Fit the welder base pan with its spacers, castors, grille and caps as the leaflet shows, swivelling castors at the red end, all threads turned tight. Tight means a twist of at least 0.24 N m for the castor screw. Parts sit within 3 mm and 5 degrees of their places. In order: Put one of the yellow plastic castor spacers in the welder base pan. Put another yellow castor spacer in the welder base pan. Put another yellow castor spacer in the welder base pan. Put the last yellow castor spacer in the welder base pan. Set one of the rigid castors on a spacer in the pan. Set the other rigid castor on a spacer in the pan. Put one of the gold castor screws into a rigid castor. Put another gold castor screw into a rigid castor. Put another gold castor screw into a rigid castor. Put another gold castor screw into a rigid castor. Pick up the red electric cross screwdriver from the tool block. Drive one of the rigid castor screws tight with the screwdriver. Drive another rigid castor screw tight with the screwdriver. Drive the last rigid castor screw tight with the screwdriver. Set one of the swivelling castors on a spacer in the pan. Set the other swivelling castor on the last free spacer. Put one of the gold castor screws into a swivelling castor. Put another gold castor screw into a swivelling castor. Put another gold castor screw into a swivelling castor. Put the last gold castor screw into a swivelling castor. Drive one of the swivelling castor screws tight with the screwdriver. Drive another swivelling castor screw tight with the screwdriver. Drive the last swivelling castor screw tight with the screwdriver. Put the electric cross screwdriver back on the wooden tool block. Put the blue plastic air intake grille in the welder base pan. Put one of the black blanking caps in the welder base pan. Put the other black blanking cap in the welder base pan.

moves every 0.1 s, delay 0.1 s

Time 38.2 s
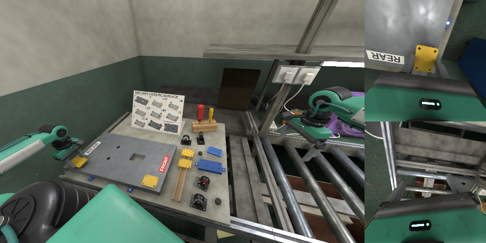C536 R613600337500600500491500600110e643549253 L356649352500600500478500402053e350584264

L501508503
L500508502
L500508502
L500508502
L499508501
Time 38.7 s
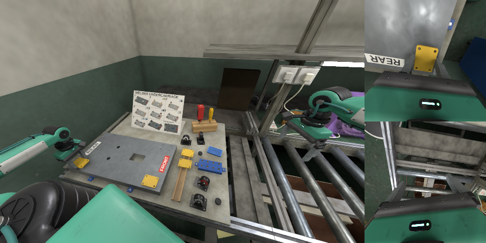C536 R613600337500600500491500600110e643549253 L357652353500600500477500403053e350584265

L499508501
L500508501
L500508502
L500509502e501504490
L499502502e501501489
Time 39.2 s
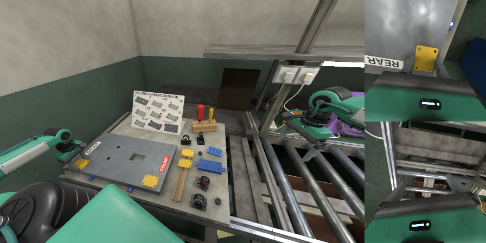C536 R613600337500600500491500600110e642549253 L357654353500600500477500403053e350584266

Le500497488
hold
hold
hold
L500502501
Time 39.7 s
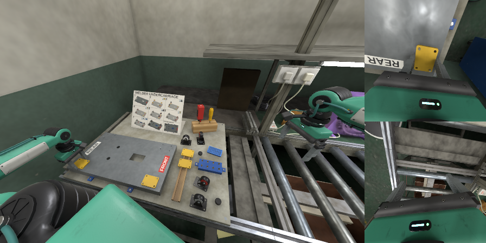C536 R613600337500600500491500600110e642549253 L357654353500600500477500403053e350584265

L500502501500500500513
hold
hold
hold
L499499502
L500490502
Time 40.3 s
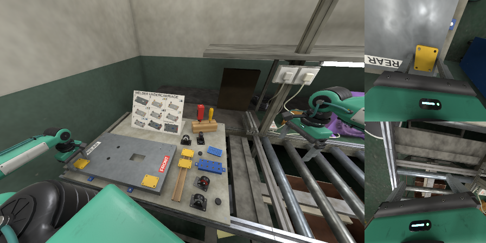C536 R613600337500600500491500600110e642549253 L357654353500600500477500403066e350584265

L505481502
L520478502e500497490
L535482502e500498494
L547492503
L553501504499500499504e500501506
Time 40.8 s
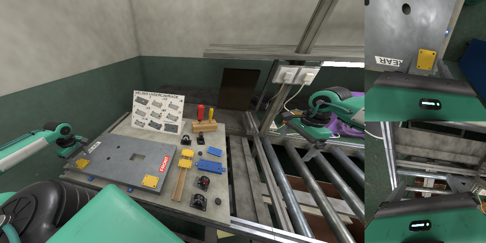C536 R613600337500600500491500600110e643549253 L363645353500600500477500403066e350582265

L556505504e500503510
L556505504e500500515
L556504504e500498519
L556504504e501497524
L556505504e503496530
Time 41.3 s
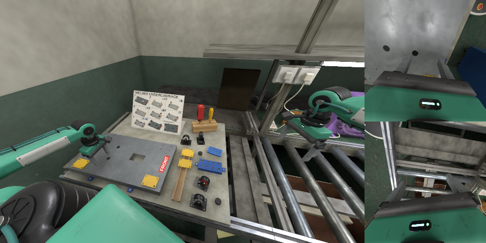C536 R613600337500600500491500600110e642549253 L393645355500600500477500403070e349581276

L556505503500499499500e505494534
L556504503e507492538
L556504504e510488544
L555504504e514480550
L556504504
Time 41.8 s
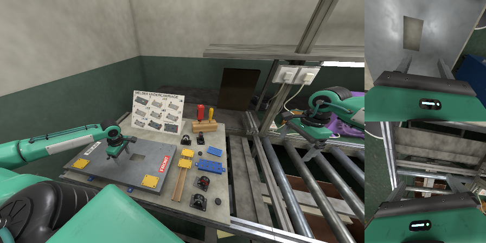C536 R613600337500600500491500600110e642549253 L422646356500600500478500402070e353577298

L556505503
L556504503
L555504503
L557504503
L556504503
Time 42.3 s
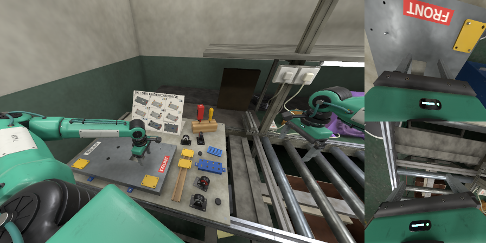C536 R612600337500600500491500600110e642549253 L451647357499600500478500402070e368566329

L556503503
L555504503
L556504504
L556504503
L555503503
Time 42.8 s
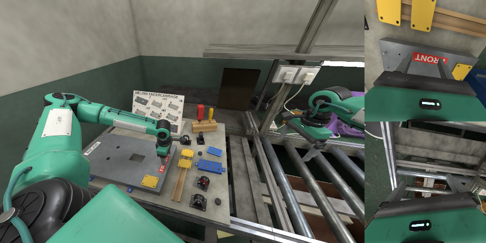C536 R612600337500600500491500600110e642548253 L480649358499600500478500402070e393562353

L552504503
L544503503
L525503502
L508502501
hold
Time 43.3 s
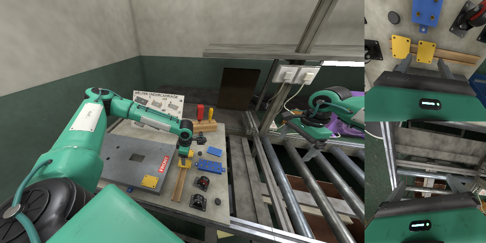C536 R612600337500600500491500600110e641548252 L503649359499600500478500402070e415563364

hold
hold
L499513502499499500500e505501502
L498523501e509504503
L498529501
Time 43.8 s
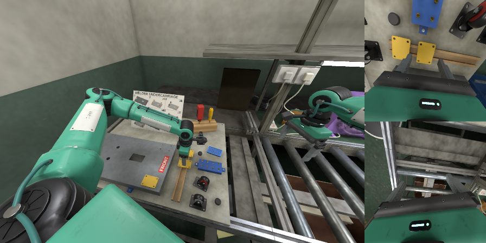C536 R612600337500600500491500600110e642548253 L503651359500600500479500402070e416563364

L499527501
L499519501
hold
L500502501500500499500
L500502501500500499472
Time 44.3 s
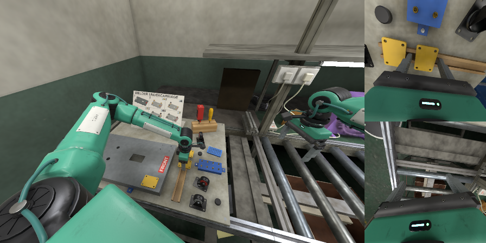C536 R612601337500600500491500600110e642549253 L503661359500600500479500402070e418568364

hold
hold
hold
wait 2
L500491501
L498480503
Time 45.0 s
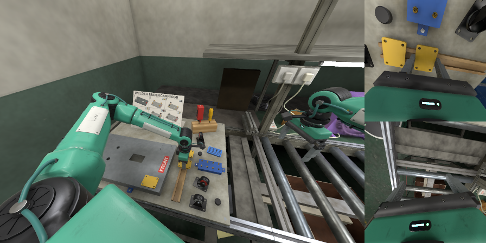C536 R612601337500600500491500600110e642549253 L503661359500600500479500402053e418568364

L490473509
L481473517500501500500
L471480526e474486489
L466487531e471490487
L464492533e471493486
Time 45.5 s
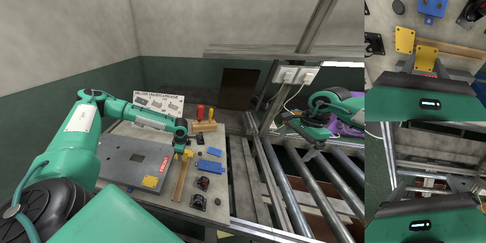C536 R612600337500600500491500600110e642548253 L495648365501600500478500402053e408562361

L464492533
L463494533500501501500
L465497531
L474508523
L484518514
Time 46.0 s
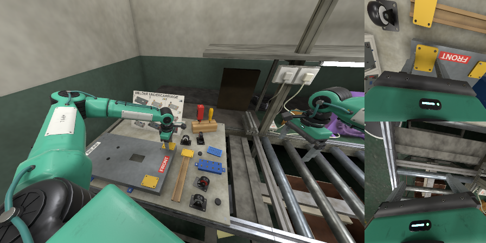C536 R612600337500600500491500600110e642549253 L477644380500600500477500403053e393562353

L494516507
hold
hold
hold
L499502501
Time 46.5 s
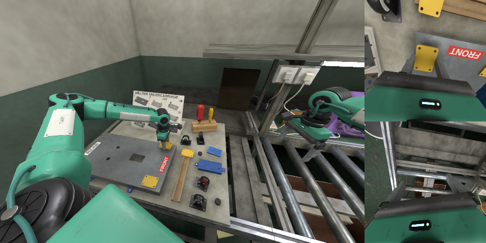C536 R612600337500600500491500600110e642549252 L473649384500600500478500403053e392563352

hold
L499503501
L499505501
L499507500
L499508501
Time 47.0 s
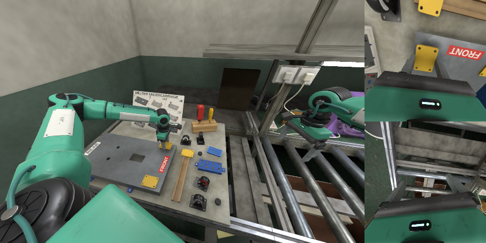C536 R612600337500600500491500600110e642549253 L473649384500600500478500403053e392563352

L499508501
L500508501
L500508501
L500508502
L500508502
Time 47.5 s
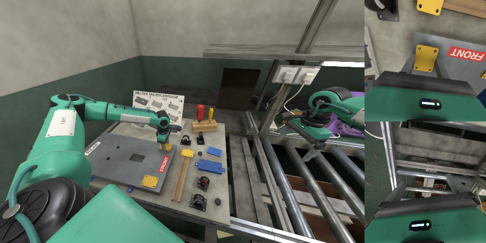C536 R612600337500600500491500600110e642549252 L472652383500600500478500403053e392564352

L500508502e502497501
L499508501e504496502
L500502501e500498500
Le498501499
L499502502
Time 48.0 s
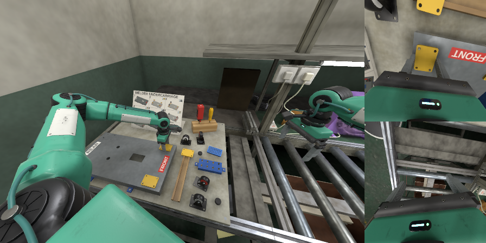C536 R612600337500600500491500600110e642548253 L473654384500600500477500403053e393564353

hold
hold
hold
L500502501500500500513
hold
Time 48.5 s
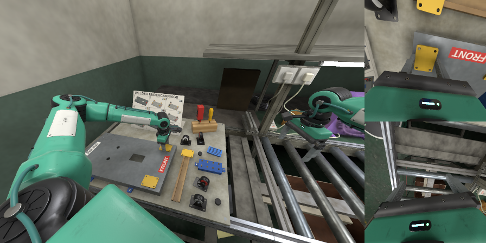C536 R612600337500600500491500600110e642549253 L472654383500600500478500403054e393565353

hold
hold
hold
L500493502
L500483502
L511479499
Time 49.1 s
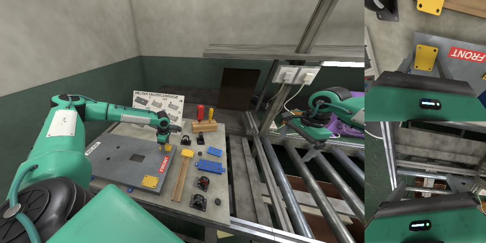C536 R612600337500600500491500600110e642549252 L472653383500600500478500403066e393565352

L526483496500501500500
L539493495499502500500e529492517
L545504495499502500504e539493521
L548510493
L548511492500502500500
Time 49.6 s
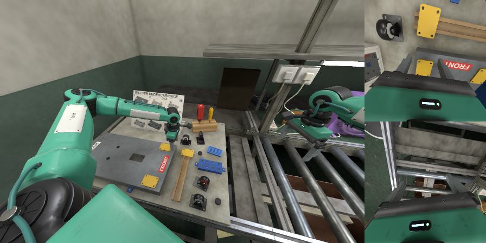C536 R612600337500600500491500600110e642549252 L489646381500600500475500403070e402562358

L543510493
L536508495
L523506497500501499500
L509504500
hold
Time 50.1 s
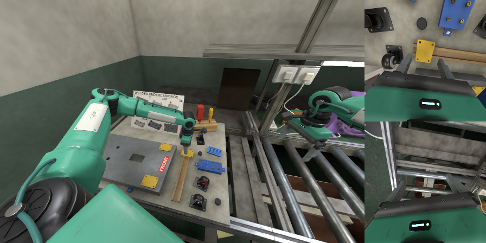C536 R612600337500600500491500600110e642548252 L506650377500600500473500404070e420564365

hold
L501512502
L502523502e512504503
L502529502
L500527502500499500500
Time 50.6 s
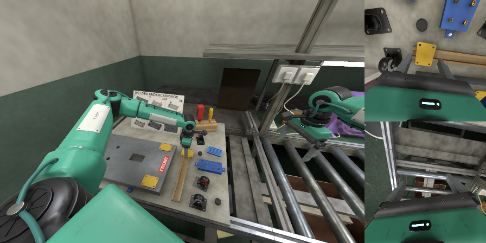C536 R612600337500600500491500600110e642548253 L507655378500600500473500404070e422565366

L499518501
hold
hold
L500502502500500500472
L500502502
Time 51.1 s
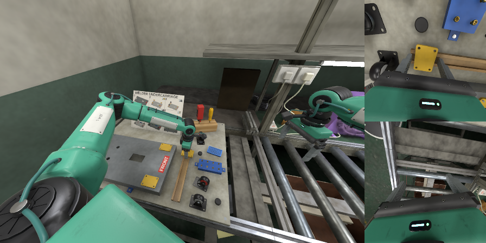C536 R612600337500600500491500600110e642548253 L507661378500600500474500403069e423568366

hold
hold
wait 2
L500491501
L498480502
L485472505
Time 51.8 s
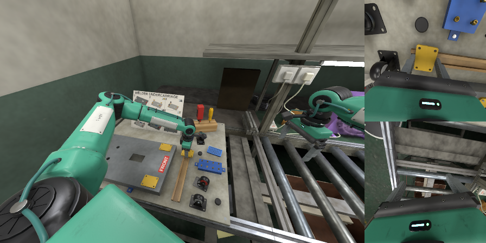C536 R612600337500600500491500600110e642548252 L507659378500600500474500403053e423568366

L469472508e471482491
L455478511e461484486
L448485514
L444490514
L445488514
